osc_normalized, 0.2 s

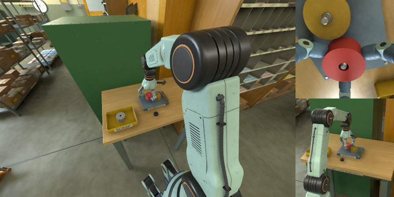R 456 -131 60, 2 -2 -100, -42 91 -3, 47, tips 0 -33 138, 27 16 134, -27 16 134. Camera 50 163 525, 59 -41 -70, -57 -82 0

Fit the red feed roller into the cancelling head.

[0.000, -0.001, -0.029, -0.020, -0.003, 0.000, 0.54, 0.000, 0.000, 0.000, 0.000, 0.000, 0.000, 0.000, 0.000, 0.000]
